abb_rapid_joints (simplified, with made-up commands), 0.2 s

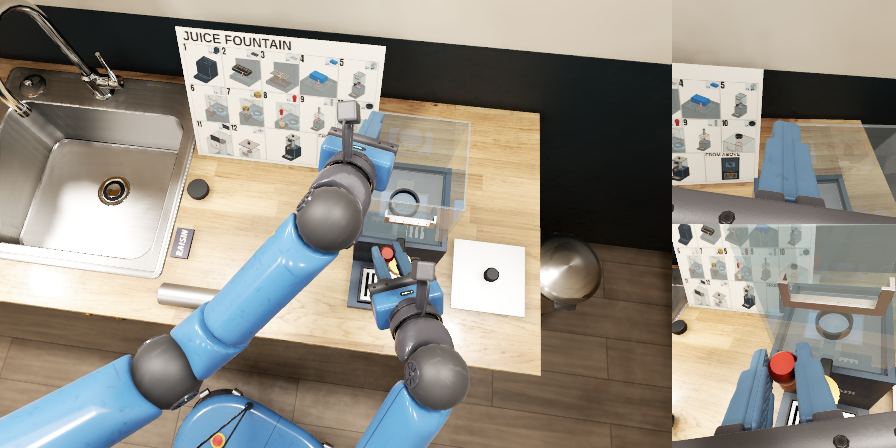R joints 2 23 110 35 -86 150, 652 -108 294, 63 55 -55, 66 -75 0, 22. L joints -26 51 75 -32 -72 -150, 798 -7 394, 87 14 -47, 17 -99 0, 0. Torso joints 792. Base. Camera 463 -135 992, 27 17 -95, 47 -88 -2
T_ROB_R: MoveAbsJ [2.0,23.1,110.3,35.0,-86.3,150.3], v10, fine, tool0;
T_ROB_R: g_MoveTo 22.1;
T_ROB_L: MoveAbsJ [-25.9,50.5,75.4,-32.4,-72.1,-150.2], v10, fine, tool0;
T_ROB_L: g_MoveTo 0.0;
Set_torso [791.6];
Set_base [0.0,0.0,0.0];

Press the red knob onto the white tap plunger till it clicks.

T_ROB_R: MoveAbsJ [4.1,24.4,108.1,35.7,-86.1,149.3], v150, fine, tool0;
T_ROB_R: g_MoveTo 0.0;
T_ROB_L: MoveAbsJ [-25.9,50.5,75.5,-32.4,-72.2,-150.2], v10, fine, tool0;
Set_base [0.0,0.1,0.0];
